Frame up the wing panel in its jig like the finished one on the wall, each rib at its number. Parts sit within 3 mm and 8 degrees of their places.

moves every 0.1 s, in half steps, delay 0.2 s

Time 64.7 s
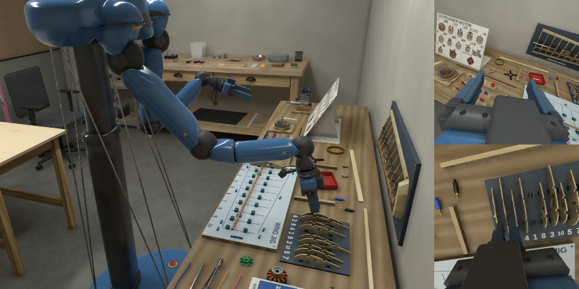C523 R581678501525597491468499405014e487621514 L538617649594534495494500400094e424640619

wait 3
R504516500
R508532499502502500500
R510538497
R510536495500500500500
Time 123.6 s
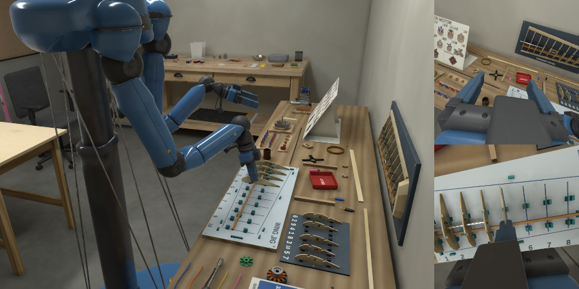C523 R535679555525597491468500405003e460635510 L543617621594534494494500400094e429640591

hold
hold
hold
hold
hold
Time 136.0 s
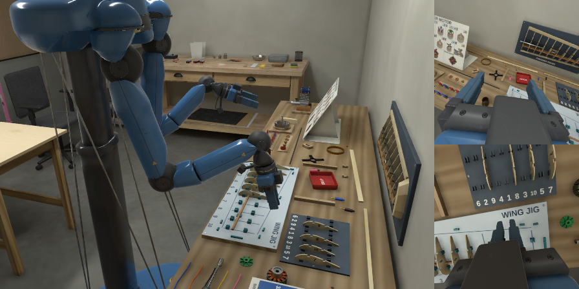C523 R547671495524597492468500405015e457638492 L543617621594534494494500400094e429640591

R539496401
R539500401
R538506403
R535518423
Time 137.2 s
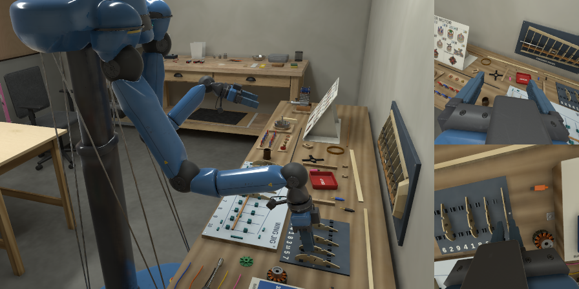C523 R565678454524597492468500405015e474631480 L543617621594534494494500400094e429640591

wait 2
R502516498
R508532497
R510538497
R510538497
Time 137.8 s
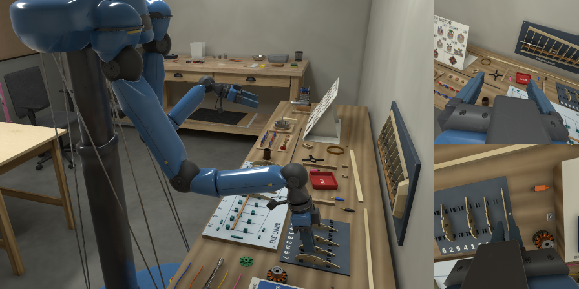C523 R565680454524597492468500405015e474631480 L543617621594534494494500400094e429640591

R508530497
R504520498
hold
R500502500
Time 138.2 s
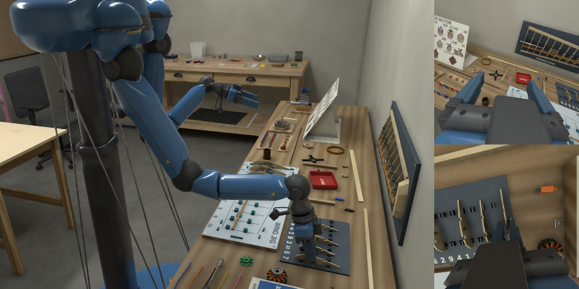C523 R568688453524597492468500405015e476630479 L543617621594534494494500400094e429640591

R500500500500500500486
hold
hold
hold
hold
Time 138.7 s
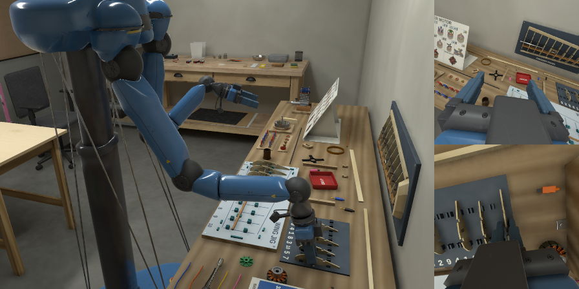C523 R568689453524597492468500405015e476630479 L543617621594534494494500400094e429640591

hold
hold
hold
R500478500
R498456500
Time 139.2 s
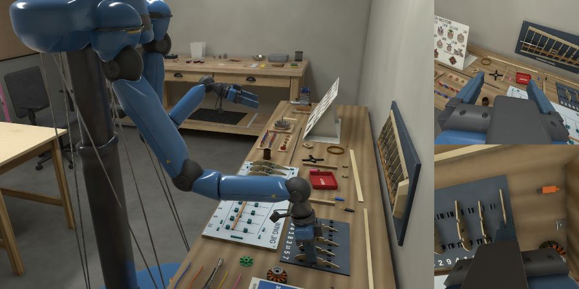C523 R568689453524597492468500405003e476630479 L543617621594534494494500400094e429640591

R496442504
R493438515
R477450544
R461466573
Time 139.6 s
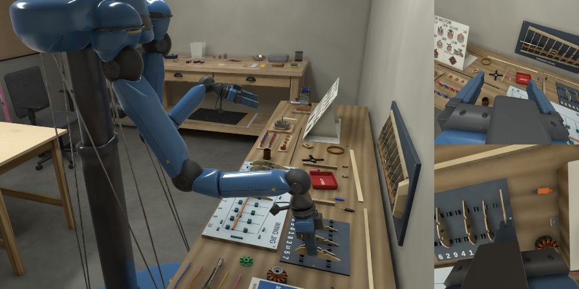C523 R568681453525597492468500405003e476630479 L543617621594534494494500400094e429640591

R454480589
R450490596
R448496596
R448498594
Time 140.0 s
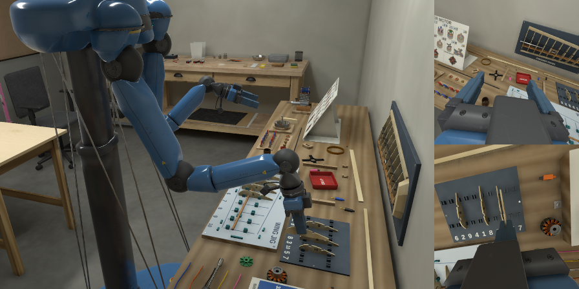C523 R560672467525597491467500405003e469634485 L543617621594534494494500400094e429640591

R450498594
R450498596
R450498596
R448498594
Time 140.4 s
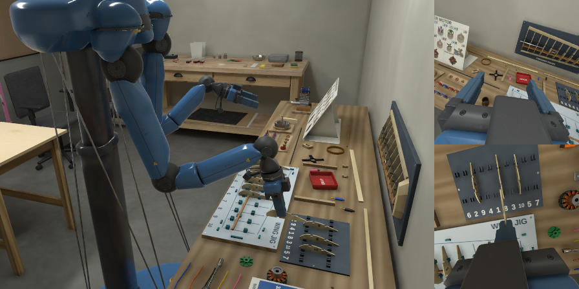C523 R547671491525597491467500405003e455639492 L543617621594534494494500400094e429640591

R450496594
R450498594
R450506594
R454516587
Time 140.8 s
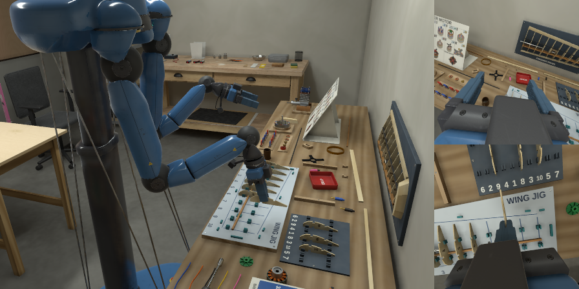C523 R537671509525596491467500405003e450640495 L543617621594534494494500400094e429640591

R468530564
R480544535
R491544515
R498536504
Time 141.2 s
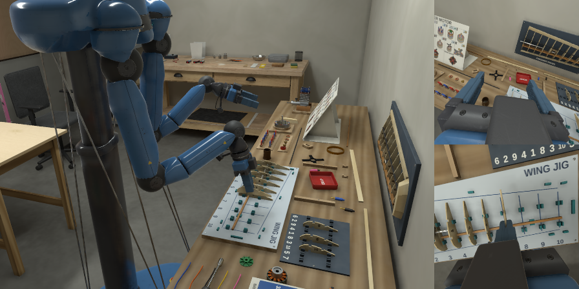C523 R528674527525597491467500405003e446640496 L543617621594534494494500400094e429640591

R502520500
hold
R500500500
hold
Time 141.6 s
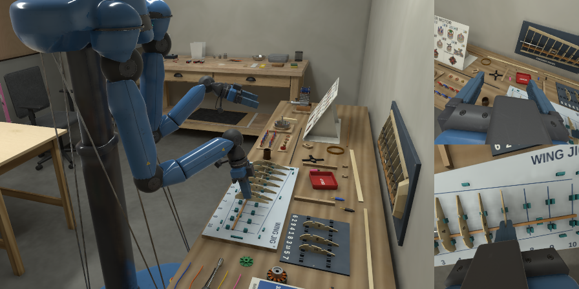C523 R527682529524597492467500405003e444640495 L543617621594534494494500400094e429640591

hold
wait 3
R500504500
R500510500
R500514498
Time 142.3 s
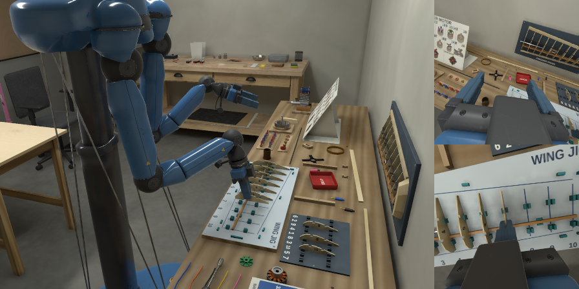C523 R527682529524597492468500405003e444640495 L543617621594534494494500400094e429640591

R500516498
R500516500
R500514500
R500508500
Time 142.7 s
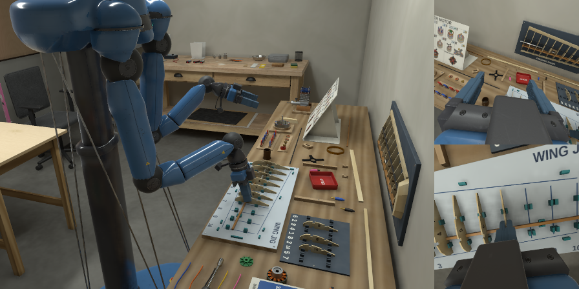C523 R527685529524597492468500405003e443640495 L543617621594534494494500400094e429640591

hold
hold
R500500500500500500512
hold
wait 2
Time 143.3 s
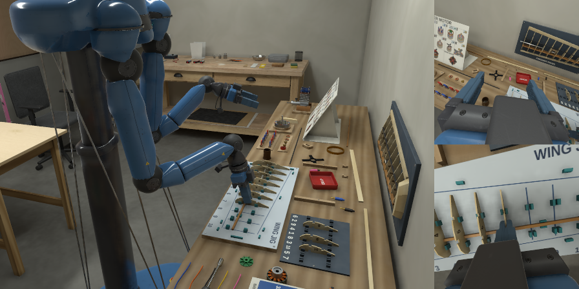C523 R527687529524597492468500405003e443640495 L543617621594534494494500400094e429640591

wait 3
R500500500
hold
hold
R494476500
R494452500
R503446490
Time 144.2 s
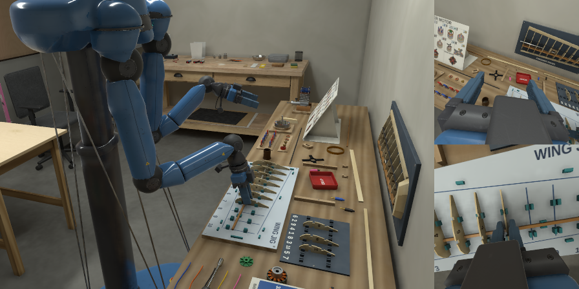C523 R526686529524597492467500405015e443640495 L543617621594534494494500400094e429640591

R516452473
R541464449
R561476430
R571488421
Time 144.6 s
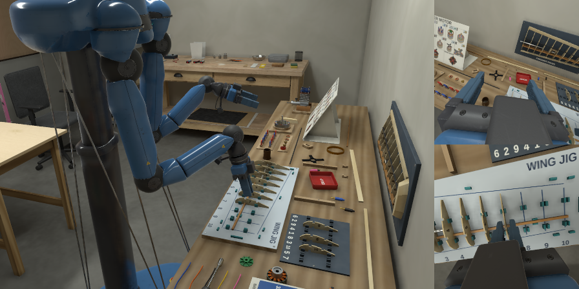C523 R527676526524597492468500405015e445640496 L543617621594534494494500400094e429640591

R573492419
R573492419
R573490421
R571490421
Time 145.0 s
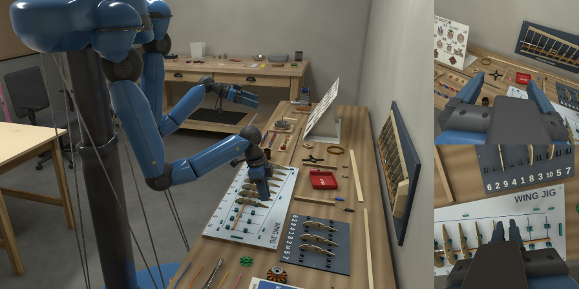C523 R544672508524597492468500405015e457638495 L543617621594534494494500400094e429640591

R571490419
R573496421
R571504425
R558518440
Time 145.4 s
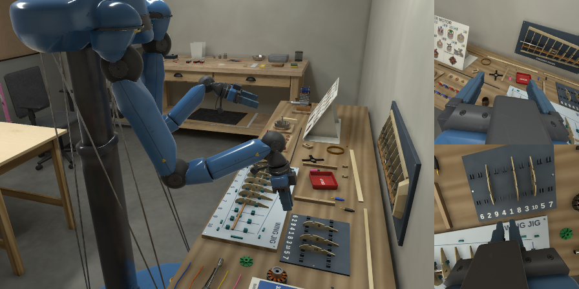C523 R559671492524597492468500405015e468635492 L543617621594534494494500400094e429640591

R543530459
R525532480
R512526493
R502514502
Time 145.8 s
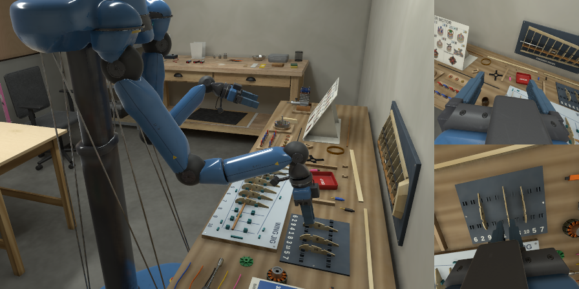C523 R573675478524597492467500405015e480629488 L543617621594534494494500400094e429640591

hold
hold
R500500500
hold
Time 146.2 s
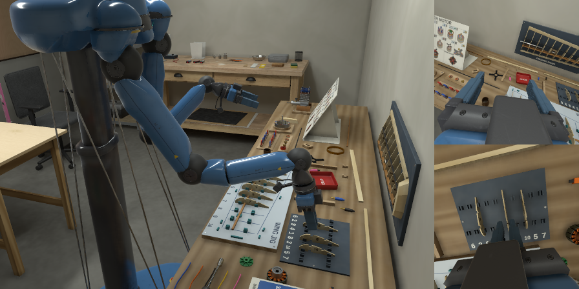C523 R573678478524597492468500405015e480629488 L543617621594534494494500400094e429640591

hold
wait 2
R502518500
R506534498
R510538495
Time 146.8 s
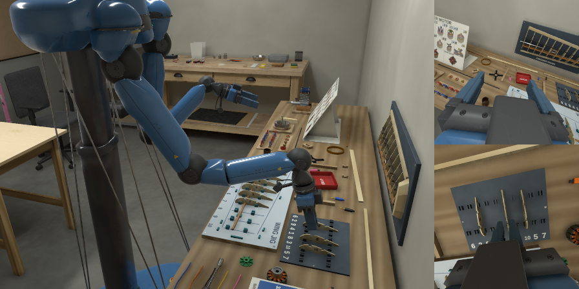C523 R574680478524597492468500405015e480629488 L543617621594534494494500400094e429640591

R510536495
R508530497
R506520498
R502508500
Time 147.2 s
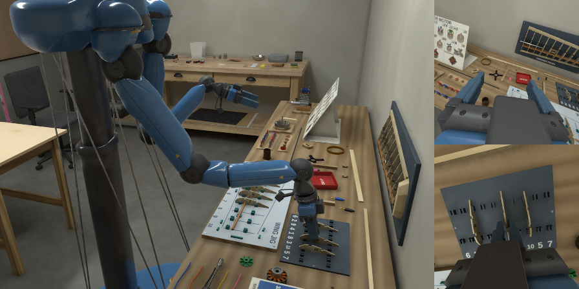C523 R575687477524597492468500405015e481628487 L543617621594534494494500400094e429640591

hold
hold
R500500500500498500486
hold
hold
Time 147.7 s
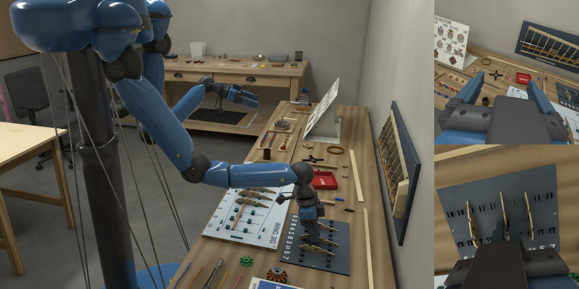C523 R576689477524597492468500405015e482628487 L543617621594534494494500400094e429640591

hold
hold
hold
hold
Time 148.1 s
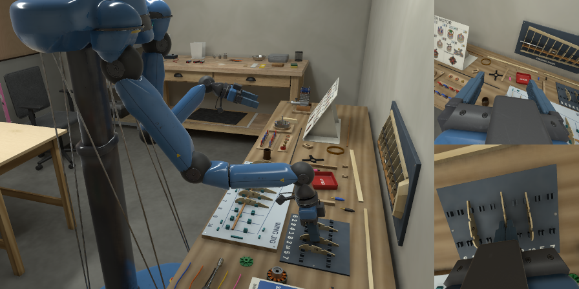C523 R576689477524597492468500405003e482628487 L543617621594534494494500400094e429640591

hold
R498480500
R498460500
R496446502
R490440507
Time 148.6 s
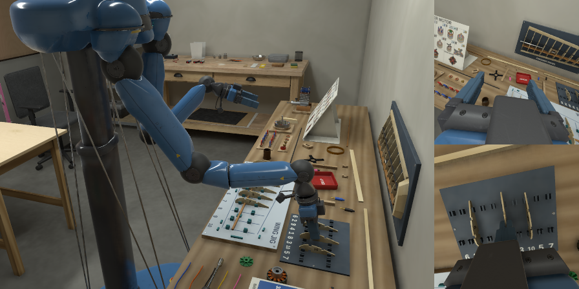C523 R576685477525597492468500405003e482628487 L543617621594534494494500400094e429640591

R470448524
R447462542
R429480553
R422490557
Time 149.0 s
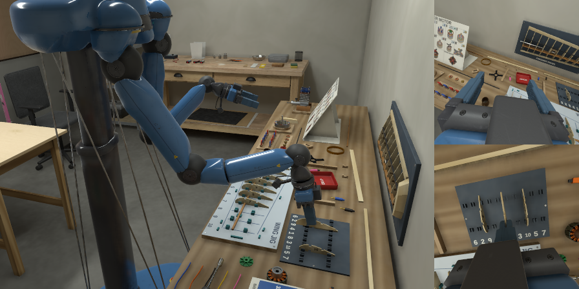C523 R571674481525597492468500405003e479630488 L543617621594534494494500400094e429640591

R418496560
R418500560
R420500560
R420498560
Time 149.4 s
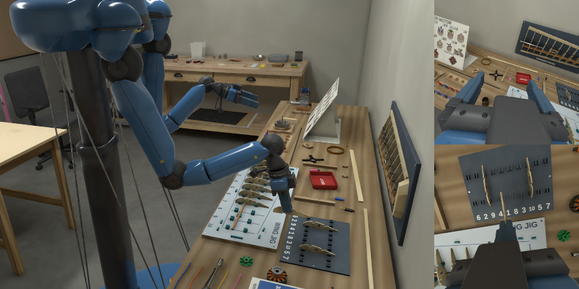C523 R554672493525597492468500405003e464636492 L543617621594534494494500400094e429640591

R422496559
R422498559
R422506557
R427516553
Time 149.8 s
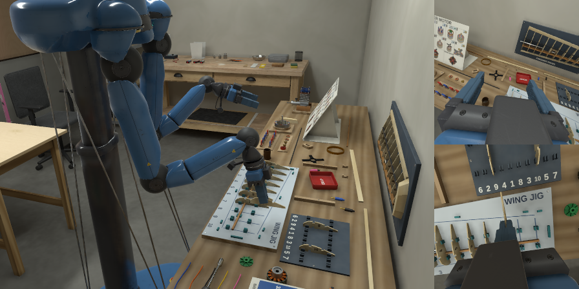C523 R536671506525597492468500405003e449640494 L543617621594534494494500400094e429640591

R452530535
R477544518
R490544507
R498532502
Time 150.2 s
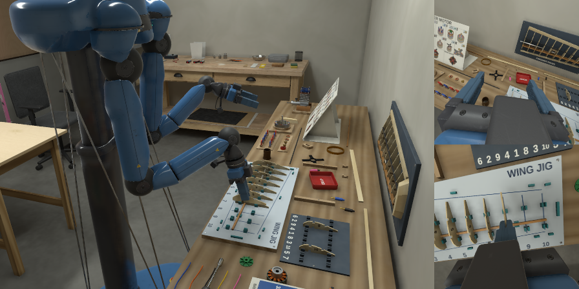C523 R523676516525597492468500405003e438641492 L543617621594534494494500400094e429640591

R500518500
hold
hold
hold
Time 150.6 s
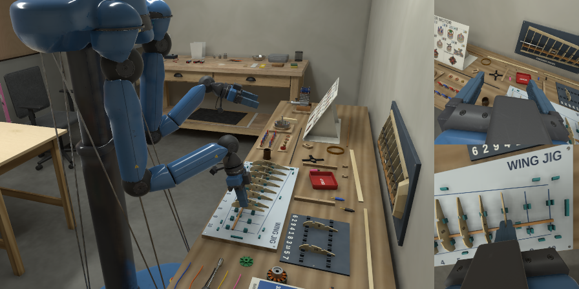C523 R522682516524597492468500405003e436641491 L543617621594534494494500400094e429640591

hold
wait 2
R500504502500502500500
R500510502
R500514500
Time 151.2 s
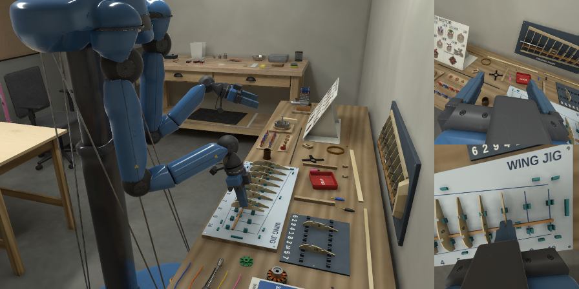C523 R522682516524597492468500405003e436641491 L543617621594534494494500400094e429640591

R500516500
R500514500
R500512500
R500508500
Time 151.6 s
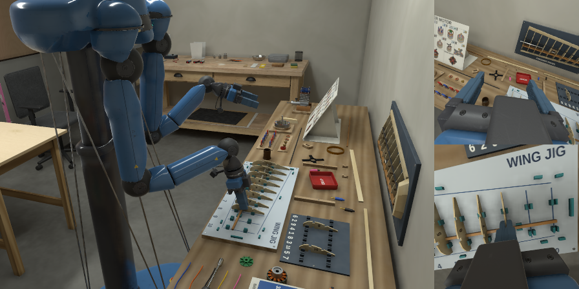C523 R522685517524597492467500405003e435641491 L543617621594534494494500400094e429640591

hold
hold
R500502500500500500512
hold
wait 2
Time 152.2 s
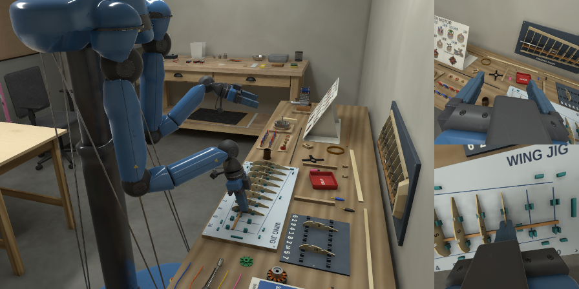C523 R522687517524597492468500405003e435641491 L543617621594534494494500400094e429640591

hold
hold
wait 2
R496478500
R494458500
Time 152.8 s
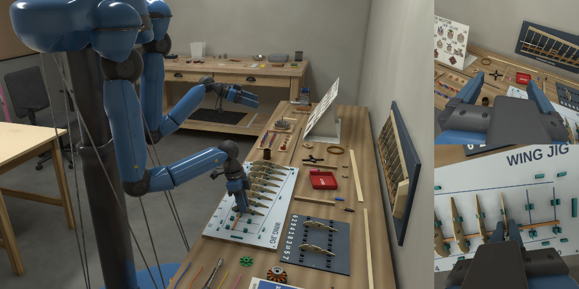C523 R522687517524597492468500405015e435641490 L543617621594534494494500400094e429640591

R502450500
R518450495
R547462483
R576474471
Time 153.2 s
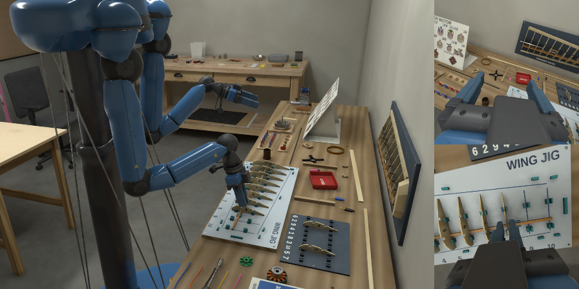C523 R522679517525597492468500405015e436641491 L543617621594534494494500400094e429640591

R590486466
R594492466
R594490466
R592488466
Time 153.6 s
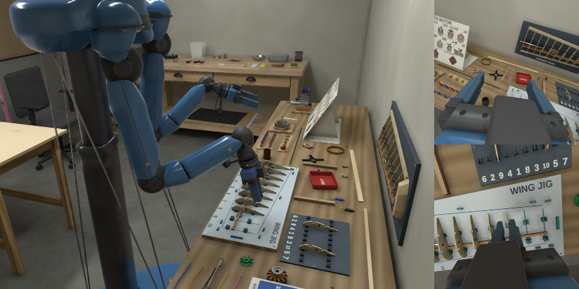C523 R537673511524597492468500405015e449640495 L543617621594534494494500400094e429640591

R592488466
R592490466
R592496466
R588506466
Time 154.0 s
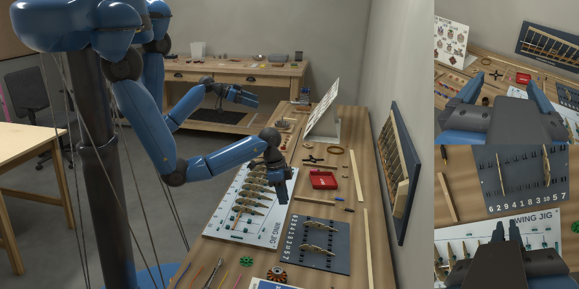C523 R558671504524597492468500405015e467635496 L543617621594534494494500400094e429640591

R567520475
R543530485
R522530493
R508524497
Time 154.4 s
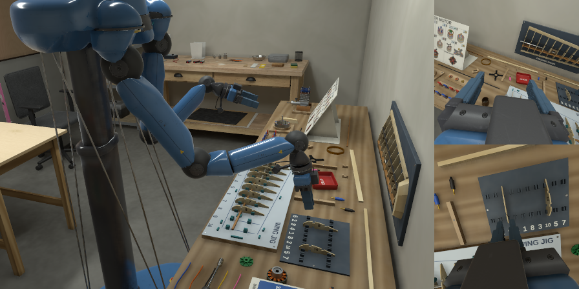C523 R576673497524597492467500405015e483627495 L543617621594534494494500400094e429640591

R502512500500500498500
R500504500
hold
hold
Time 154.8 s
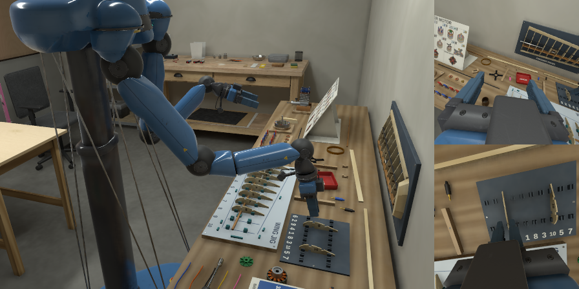C523 R579678496524597492468500405015e485626494 L543617621594534494494500400094e429640591

hold
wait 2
R504516498
R508532495
R510538495
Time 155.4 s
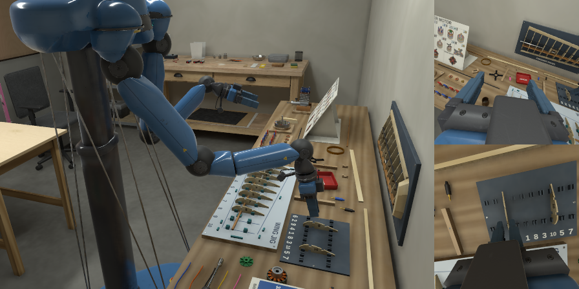C523 R579678496525597492468500405015e485626494 L543617621594534494494500400094e429640591

R510536497
R508530497
R504520498
R502508500
